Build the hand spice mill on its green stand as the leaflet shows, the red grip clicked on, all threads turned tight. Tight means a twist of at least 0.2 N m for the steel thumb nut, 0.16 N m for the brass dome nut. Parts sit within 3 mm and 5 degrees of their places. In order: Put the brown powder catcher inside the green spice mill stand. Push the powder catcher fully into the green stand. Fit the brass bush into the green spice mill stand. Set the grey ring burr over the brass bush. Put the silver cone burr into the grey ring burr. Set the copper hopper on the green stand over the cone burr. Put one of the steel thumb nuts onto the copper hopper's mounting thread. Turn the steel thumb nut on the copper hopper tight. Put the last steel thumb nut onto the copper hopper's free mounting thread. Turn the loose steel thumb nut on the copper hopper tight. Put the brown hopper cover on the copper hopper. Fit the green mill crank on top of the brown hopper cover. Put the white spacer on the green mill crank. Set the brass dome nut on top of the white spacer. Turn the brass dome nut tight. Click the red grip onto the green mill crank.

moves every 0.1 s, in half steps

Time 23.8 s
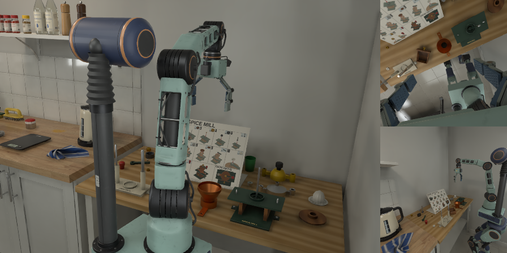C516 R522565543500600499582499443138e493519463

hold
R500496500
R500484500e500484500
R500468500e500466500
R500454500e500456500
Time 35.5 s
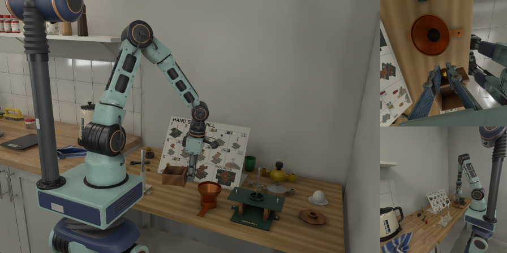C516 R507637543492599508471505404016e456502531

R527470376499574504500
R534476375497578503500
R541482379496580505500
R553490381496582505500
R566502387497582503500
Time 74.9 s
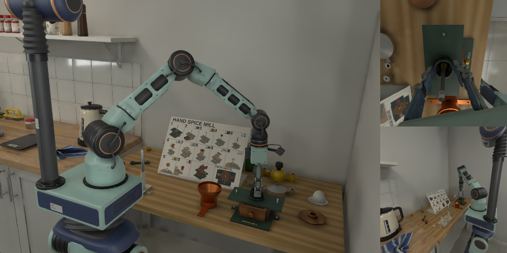C516 R571642531506600500485501401049e492526534

R500514500
R498512499
R498506499
hold
R500500500
hold
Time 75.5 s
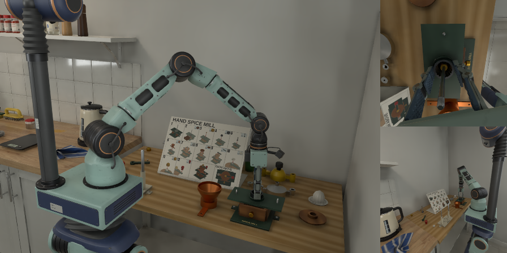C516 R571645531506600500485501401049e493527534

R500502500500500500510
R500502500500500500507
R500500500
hold
hold
hold
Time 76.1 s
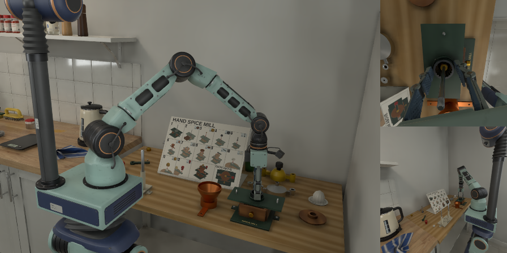C516 R571645531506600500485501401056e493527534

R500474500
R497450501
R480442508
R458450518
R431460532497498501500e437456513
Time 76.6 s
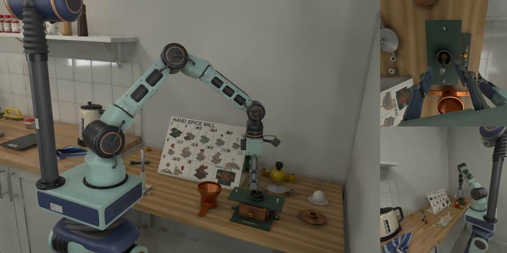C516 R567634533506600500485501401056e486520533

R405470547497496501500e421450516
R389480557497494501500e414452512
R384486559497494501500e416456506
R385492562497494503500e421464504
R388494567499494504497e426470501
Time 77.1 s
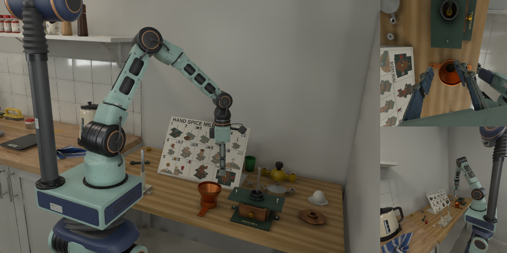C516 R538628548506600498490499401056e464507536

R389496571499494502500
R390494574497492501500
R395494577497490501500
R399496585499490504497
R404498589499490502500
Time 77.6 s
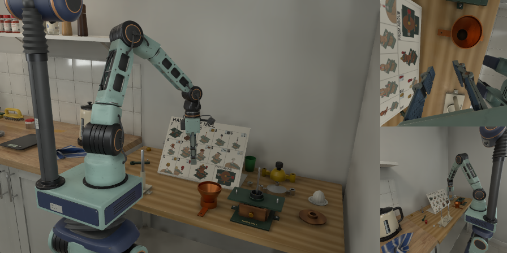C516 R506627572506600497499497400050e446502536

R406496594499488502500
R410496597499486502500
R415498599500486500496
R419500602500486500500
R419498606500486500500
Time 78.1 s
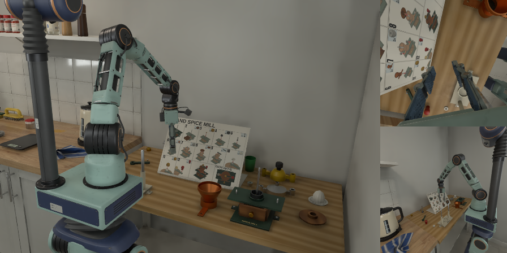C516 R483626599507600496511496401046e435505543

R425500608500486500500
R428500611500484500500
R433502611502482501500
R440504615502480501500
R451504619502478501500
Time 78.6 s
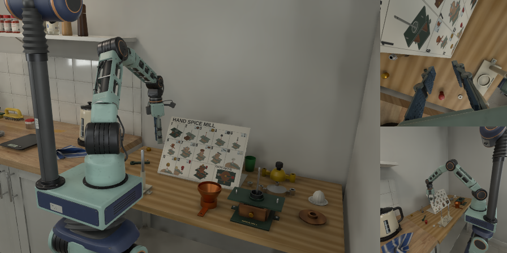C516 R466626627508600497526495404046e428517558

R464506623504474501500
R491510625505466504500
R517516623505458504500
R540524610508456502500
R548532585508462502500
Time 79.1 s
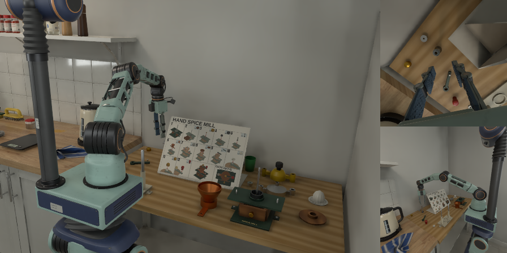C516 R466631662506600502559498419046e437541576

R542534553506474502500
R527534528506486502500
R513520511504494501500
hold
hold
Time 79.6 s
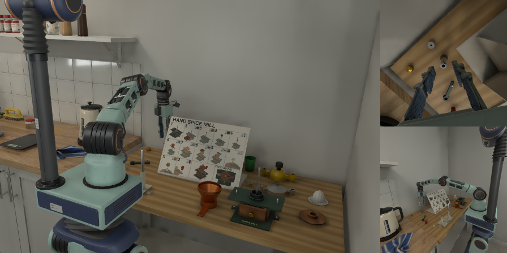C516 R470637667505600504567500426046e444554581

hold
hold
hold
R500520500
R500538500
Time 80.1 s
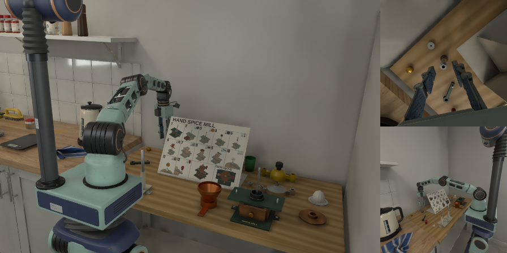C516 R470639667505600504567500425046e444554581

R498546499
R500536500
R500520500
hold
R500500500
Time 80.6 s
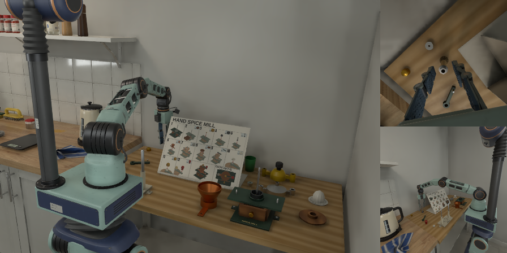C516 R470646667505600504567500425046e444557582

R500500500501500498460
R500500500501500498460
R500500500500500500460
R500500500500500500460
hold
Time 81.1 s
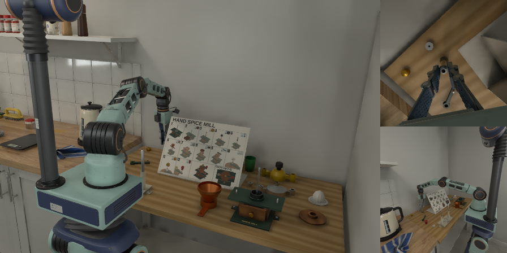C516 R470646667505600505567500425021e443556582

hold
hold
hold
R499478497
R497454495499500502500
R487430483499502504500
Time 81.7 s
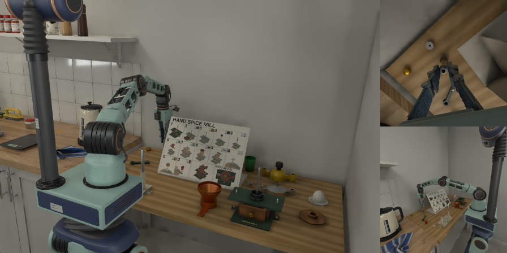C516 R470641667505600504567500425021e443554581

R477418467496504505500e480434477
R467410441493506508500
R466406422491510510500
R478414405490510511500
R496422396492510510500
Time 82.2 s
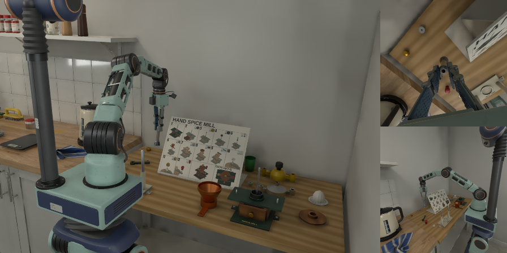C516 R463618650497600499561501421021e438529569

R520436393493510508500
R543444388494512506500
R563456390494510504500
R574464394496508501500
R581472400498508499500
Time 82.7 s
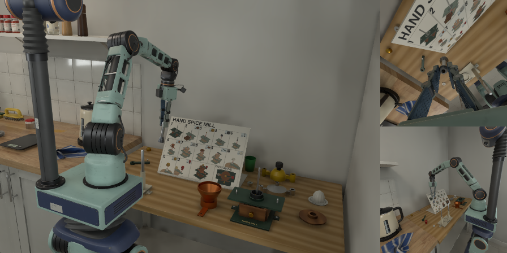C516 R475604620492600497553502415021e441509548

R588476404499508497500
R594478406499508497500
R595478409499508497500
R594480413499508496500
R596482411499506496500
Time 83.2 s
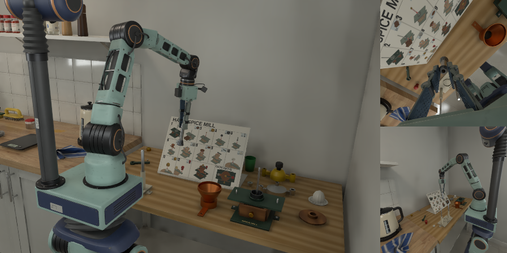C516 R499598595494600498547501412021e447502534

R600482413500506494500e518494476
R600482413500508494500
R597484416500508494500
R599484416500506494500
R599484416502506494500
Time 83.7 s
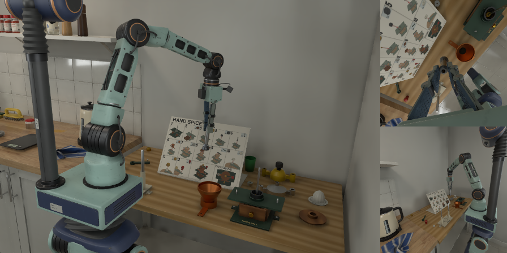C516 R526593571498600499541500409021e453501529

R601484415502508494500
R599484416502508494500
R601484415501506492500
R601488415501506492500
R599492416502508494500
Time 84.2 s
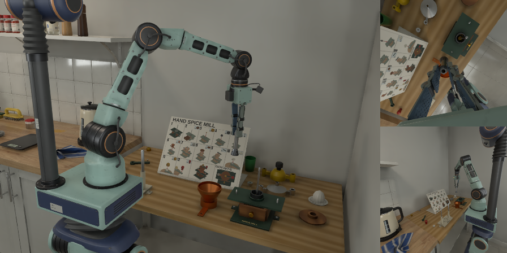C516 R553589547503600501535500406021e466504527

R590498422502508494500
R579504433502506494500
R553512454
R531518474499502496500
R514512490
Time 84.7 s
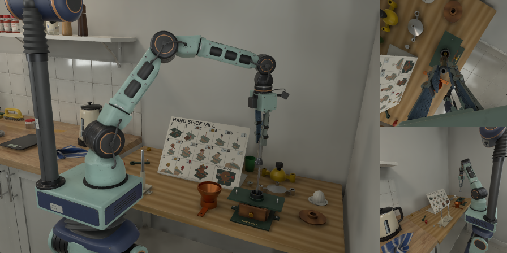C516 R571592532506600502531500405021e479510525

hold
hold
hold
R498504499500498500500
R497508497500494500500
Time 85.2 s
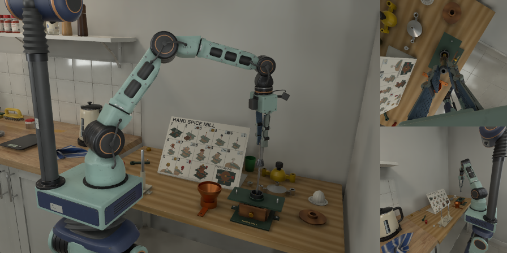C516 R571593531507600502531500405021e479510525

R499508497
R500508500
R500514500
R498522499
R498530499
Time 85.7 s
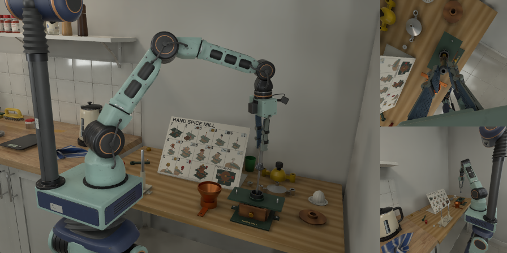C516 R571597531507600502533500406021e479511525

R500542500e506510513
R500556500
R500568500
R500572500
R501570498
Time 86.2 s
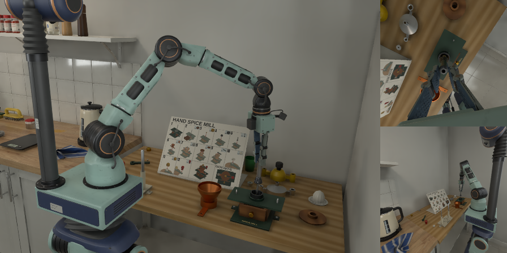C516 R571613531507600502533500406021e483514528

R499560497
R498546499
R496532499
R497524497
R499512497
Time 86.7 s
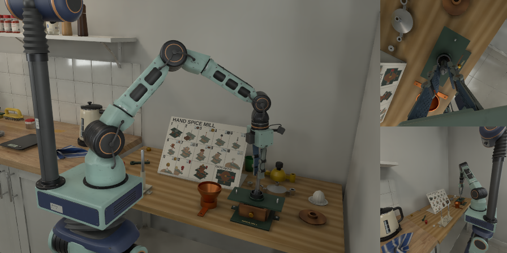C516 R571625531507600502533500406021e486518529

hold
hold
hold
R497498497499500502513
hold
R498498499
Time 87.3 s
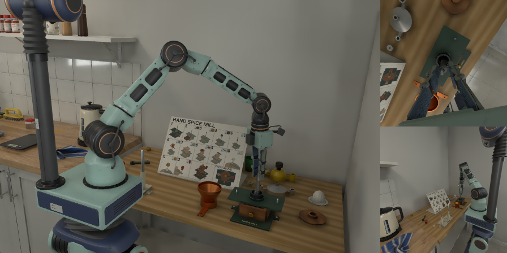C516 R571626530507600502533500406031e487518529

hold
hold
hold
hold
R502474501
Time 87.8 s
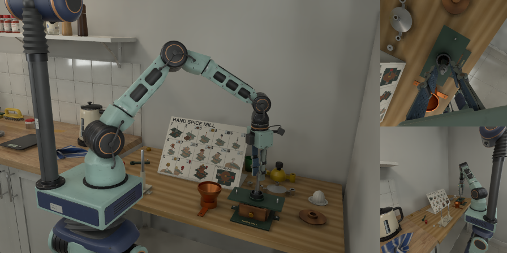C516 R570625531506600502533500406034e486518529

R500448500
R496430501
R489430503
R470456507497496501500
R450486511497494503521
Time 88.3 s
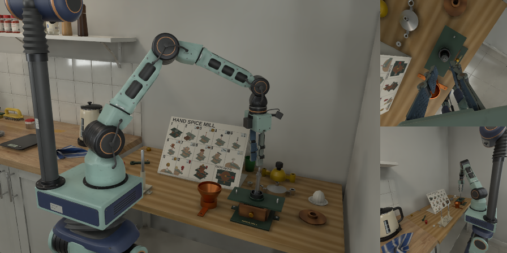C516 R566610532506600501535499406034e480512527

R447510514499496504500
R452520512499496504540
R453528514499496504539
R451530516499496504540
R449532515499498502539
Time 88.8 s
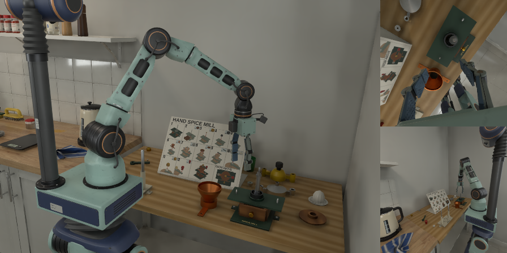C516 R554616535504600501538499407083e472507527

R453532516499500502539e479494512
R457530516
R457532516499500504500
R444542518
R429556523499502502500
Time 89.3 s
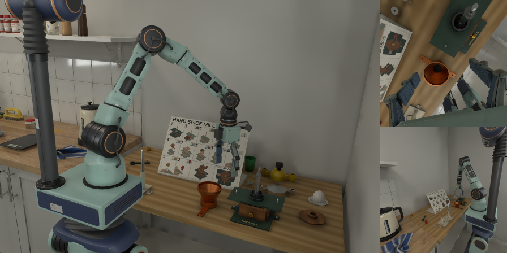C516 R538627541502600500538499407122e467506530

R424566526499502502500
R432568522501502504500
R458558512
R482544505499502502500
R493524502
